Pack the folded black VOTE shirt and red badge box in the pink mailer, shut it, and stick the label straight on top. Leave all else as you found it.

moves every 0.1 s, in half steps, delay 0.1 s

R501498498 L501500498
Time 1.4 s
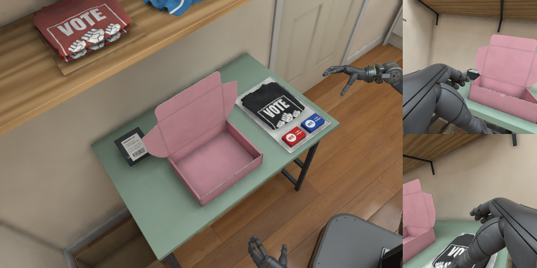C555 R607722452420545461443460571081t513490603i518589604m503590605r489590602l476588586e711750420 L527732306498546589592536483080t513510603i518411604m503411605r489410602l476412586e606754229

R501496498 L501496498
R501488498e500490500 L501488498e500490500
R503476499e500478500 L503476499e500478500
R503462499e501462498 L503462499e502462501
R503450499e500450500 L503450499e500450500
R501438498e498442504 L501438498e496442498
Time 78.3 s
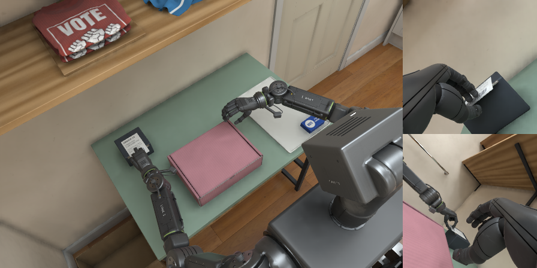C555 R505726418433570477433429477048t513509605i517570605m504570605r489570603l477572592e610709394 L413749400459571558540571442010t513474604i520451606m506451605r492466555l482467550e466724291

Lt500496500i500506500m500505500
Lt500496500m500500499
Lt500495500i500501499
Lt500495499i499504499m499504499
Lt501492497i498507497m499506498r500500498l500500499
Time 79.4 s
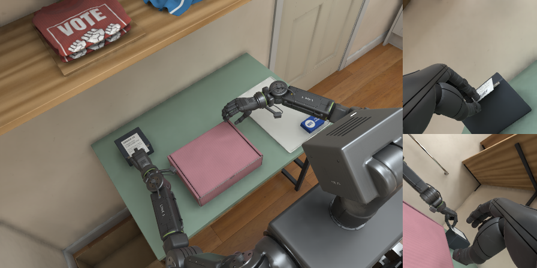C555 R505726418433570477433429477048t513509605i517570605m504570605r489570603l477572592e610709394 L413748399459570558540571442001t513470604i520457606m505456605r492467552l483467547e466723290

L506428492i498508497m499505498r500499498
L509424487t501492497r500499498l500500498
L512418482t501491497m500506497e451460469
L519410472t502489496i498507497r500499498
L537406468m500506497l500499499
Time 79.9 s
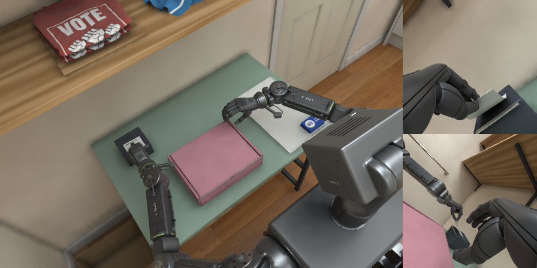C555 R505726418433570477433429477048t513509605i517570605m504570605r489570603l477572592e610709394 L414735398459570558540571442000t512467603i519459605m505458605r492465549l482466545e457718285

L563412468r499499498l500499499
L593430474502502501500
L618454486504502502500
L635476497e531532505
L645488504505502503500e543542518
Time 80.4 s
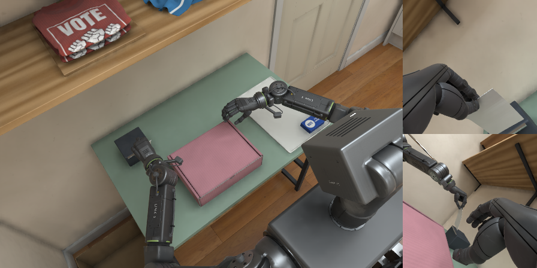C555 R505726418433570477433429477048t513509605i517570605m504570605r489570603l477572592e610709394 L426720393459570558540571442000t512467603i519459605m505458605r491464547l482465543e453714278

L648494506e551544527
L648496506505502503500e558548531
L648494506505500503500e564546536
L648496506505500503500e570546539
L646496507505500503500e572542543
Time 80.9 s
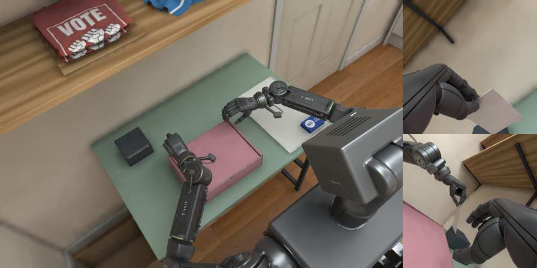C555 R505726418433570477433429477048t513509605i517570605m504570605r489570603l477572592e610709394 L455718394458568561538574444000t512467603i519459605m505458605r491464547l482465543e462723283

L642496505505502503500e573538541
L626496506505502503500e568532538
L603496502e558524531
L570498501e541514522
L538498500
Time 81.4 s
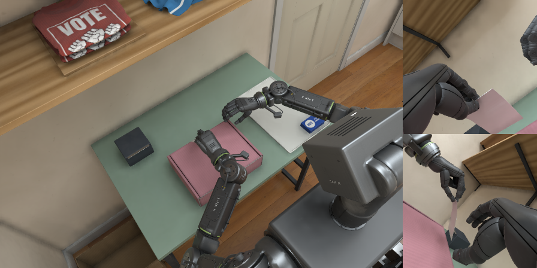C555 R505726418433570477434429477048t513509605i517570605m504570605r489570603l477572592e610709394 L481718396457565563537576446000t512467603i519459605m505458605r491464547l482465543e476730290

Lt501489496m499507496l500500499
hold
hold
hold
R497500501 L503516495502500501500
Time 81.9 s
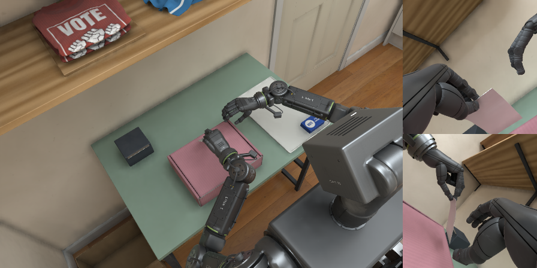C555 R505726418433570477433429477048t513509605i517570605m504570605r489570603l477572592e610709394 L485718396457565563536576447000t512467603i519459605m504459604r491464547l481465543e479731292

R497502505 L505532491504500502500
R494506511 L509546482505500503500
R493510514 L515548476507500504500
R491512520 L519548469506500506500
R490514524 L522546467504500505500
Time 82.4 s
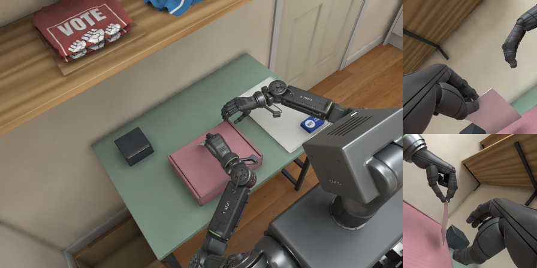C555 R505727420433570477434429477048t513509605i517570605m504570605r489570603l477572592e608709394 L487723395456563565535578448000t512467603i519459605m504459604r491464547l481465542e480732288

R489514526 L522544467505500503500
R490514524 L521542468505500503500e507508470
R489514521 L519542469t500489496
R492512519501500498500 L517540473504500502500
R493508514 L516538474504500502500
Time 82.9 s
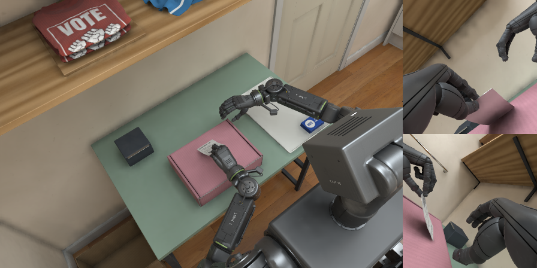C555 R503730425433570476434429477048t513509605i517570605m504570605r489570603l477572592e602709395 L491732389455559567533581451000t512467603i519459605m504459604r491464547l481465542e482735281

R495506509 L514534478504500502500
R497502505 L508524484
hold
hold
hold
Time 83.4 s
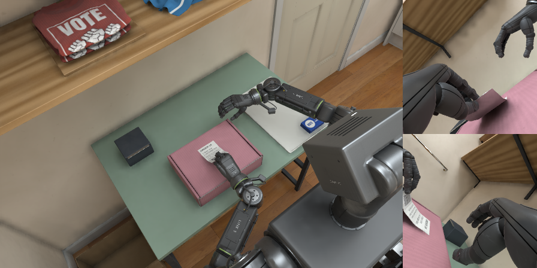C555 R502731427433571477433429477048t513509605i517570605m504570605r489570603l477572592e599708395 L493738386454558568532582453000t512467603i519459605m504459604r491464547l481465542e484736278

hold
hold
hold
hold
R500498496
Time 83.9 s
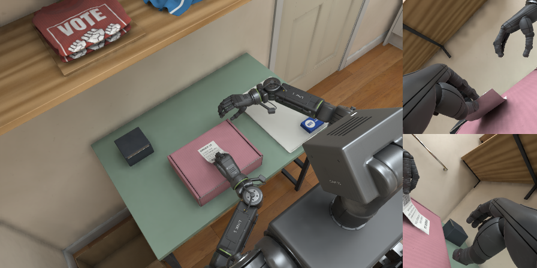C555 R502731427433571477433429477048t513509605i517570605m504570605r489570603l477572592e599708395 L493738385454558568533582452000t512467603i519459605m504459604r491464547l481465542e484736278

hold
Lt500490497
hold
hold
R484502483
R465506463
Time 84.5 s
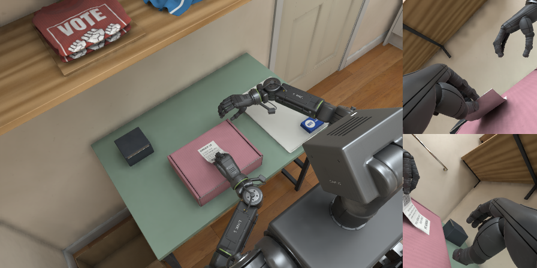C555 R502731427433571477433429477048t513509605i517570605m504570605r489570603l477572592e599709395 L493738385454558568533582452000t512468604i519459605m504459604r491464547l481465542e484736278

R439514436
R420518417
R407520403
R403522401
R415520412
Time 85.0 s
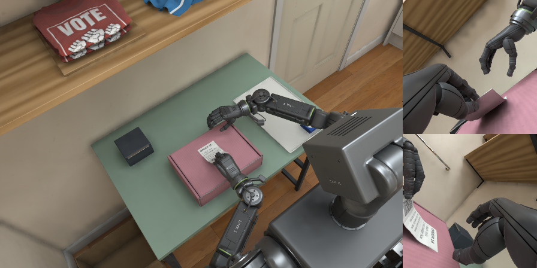C555 R489735414434571476433430477048t513509605i517570605m504570605r489570603l477572592e595712393 L493738385454558568533582452000t512468604i519459605m504459604r491464547l481465542e484736278

R431520429
R454522451
R470526466
R483530480
R489530487
